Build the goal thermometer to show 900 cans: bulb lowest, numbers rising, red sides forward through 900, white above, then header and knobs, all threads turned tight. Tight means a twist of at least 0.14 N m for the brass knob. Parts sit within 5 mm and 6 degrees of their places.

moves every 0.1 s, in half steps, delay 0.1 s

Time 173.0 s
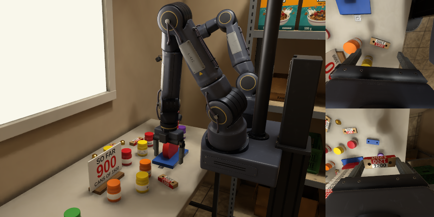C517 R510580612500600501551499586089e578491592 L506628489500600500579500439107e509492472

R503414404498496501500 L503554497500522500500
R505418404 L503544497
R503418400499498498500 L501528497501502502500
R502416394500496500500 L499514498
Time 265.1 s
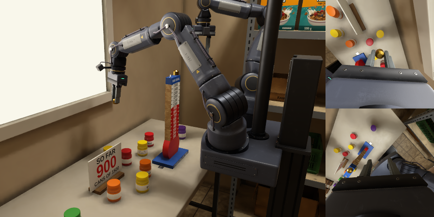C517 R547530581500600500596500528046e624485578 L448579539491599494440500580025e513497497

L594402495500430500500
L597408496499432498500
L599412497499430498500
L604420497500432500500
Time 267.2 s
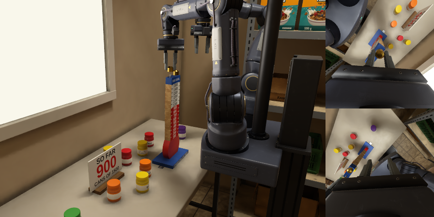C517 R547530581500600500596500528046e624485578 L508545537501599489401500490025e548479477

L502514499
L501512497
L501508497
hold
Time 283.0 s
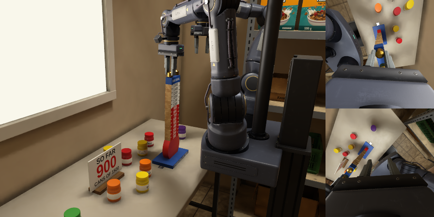C517 R547530581500600500596500528046e624485578 L508550537500600500437500578025e543479468

L501500497500612500500
L501500497500612500500
L501500497500616500500
L501500497500616500500e492500497
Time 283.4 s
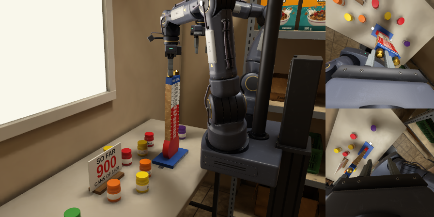C517 R547530581500600500596500528046e624485578 L508550537500600500515500599025e540480467

L501500497500614500500
L501500497500614500500
L501500497500616500500
L501500497500616500500
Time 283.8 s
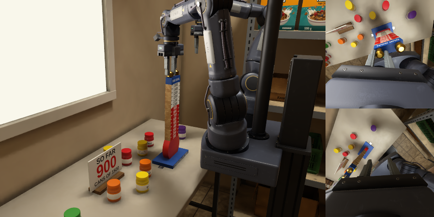C517 R547530581500600500596500528046e624485578 L508550537500600500583500556025e538480466

L501500497500616500500
L501500497500612500500
L501500497500616500500
L501500497500616500500
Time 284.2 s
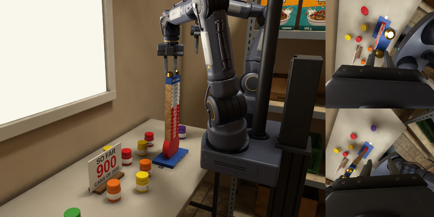C517 R547530581500600500596500528046e624485578 L508550537500600500597500475025e535480464

L501500497500614500500
L501500497500614500500
L501500497500614500500
L501500497500614500500e496502500
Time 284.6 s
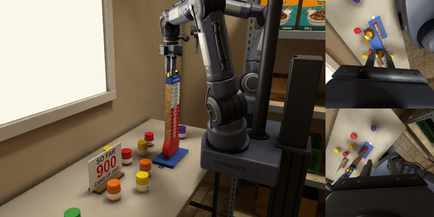C517 R547530581500600500596500528046e624485578 L508550537500600500547500412025e532481463

L501500497500616500500
L501500497500612500500
L501500497500616500500
L501500497500608500500
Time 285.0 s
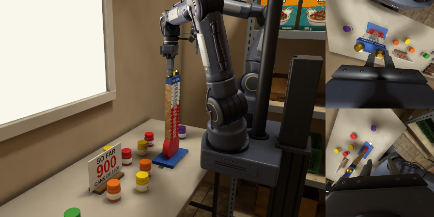C517 R547530581500600500596500528046e624485578 L508550537500600500465500406025e530482463

L501500497500568500500
hold
L501500497500504500500
hold
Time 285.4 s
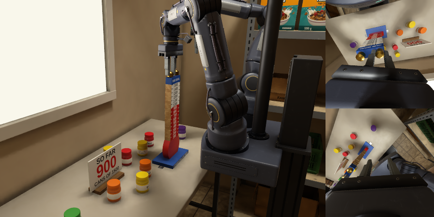C517 R547530581500600500596500528046e624485578 L508550537500600500431500428025e529482462

L501500497500500500511
hold
hold
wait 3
L502498499500492500500
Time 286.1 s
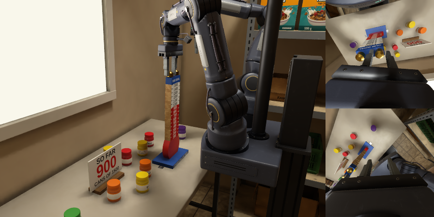C517 R547530581500600500596500528046e624485578 L507550537500600500431500428036e529482462

L502498499500454500500
L502500499500412500500
L502500499501390502500
L501498497501388502500
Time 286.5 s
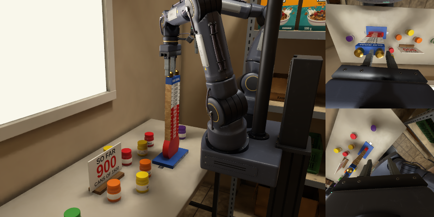C517 R547530581500600500596500528046e624485578 L507550537500600500458500409036e529482463

L503498497500386500500
L503498497500384500500
L502498499500384500500e516496506
L502498499500386500500
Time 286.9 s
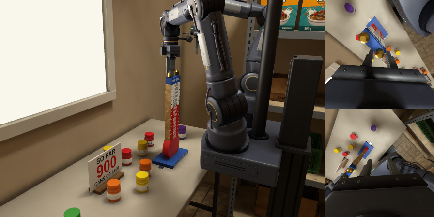C517 R547530581500600500596500528046e624485578 L508550537500600500539500408036e531481463

L502500499500388500500
L501500497500386500500
L501500497500386500500
L503498497500386500500
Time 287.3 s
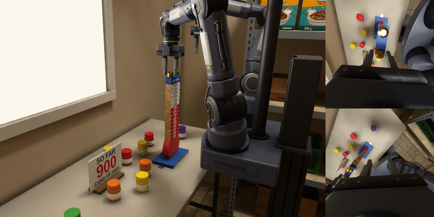C517 R547530581500600500596500528046e624485578 L507550537500600500594500467036e534481464

L503498497500388500500
L501498497500386500500
L501500497500386500500e517496508
L502500499500386500500
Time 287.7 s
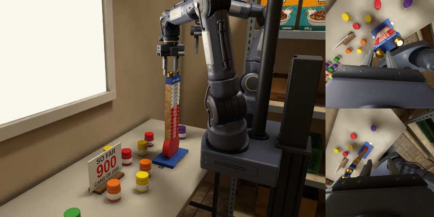C517 R547530581500600500596500528046e624485578 L508550537500600500588500548036e536480465

L502500499500388500500
L502498499501388502500
L501498497500386500500
L503498497500388500500
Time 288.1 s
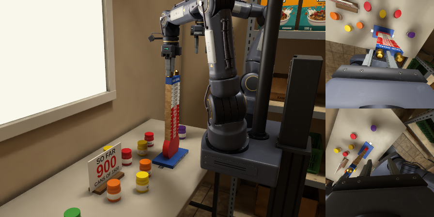C517 R547530581500600500596500528046e624485578 L507550537500600500523500597036e540479467

L501500497500388500500
L502500499500386500500
L502498499500386500500e523498512
L501498497501386502500
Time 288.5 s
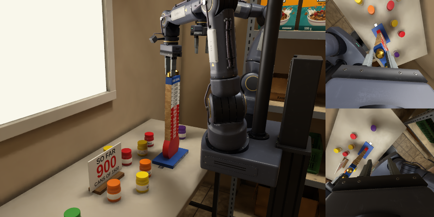C517 R547530581500600500596500528046e624485578 L508550537501600500444501583036e542479468

L501500497501386502500
L501500497500386500500
L502498499500388500500
L502498499500396500479
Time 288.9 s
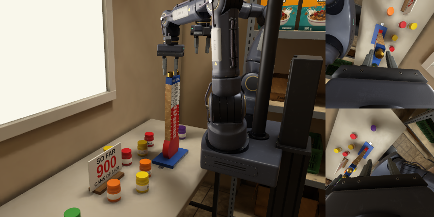C517 R547530581500600500596500528046e624485578 L507550537500600500401500514036e547479471

L503498497500434500500
L501498497500474500500
L501500497
hold
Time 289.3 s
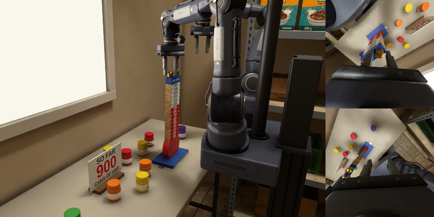C517 R547530581500600500596500528046e624485578 L508550537500600500407500464031e550479472

hold
L501500497500508500500
L501500497500548500500
L501500497500590500500
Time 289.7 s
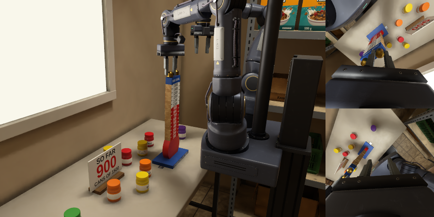C517 R547530581500600500596500528046e624485578 L508550537500600500406500465025e549479472

L501500497500610500500
L501500497500614500500
L501500497500614500500
L501500497500614500500
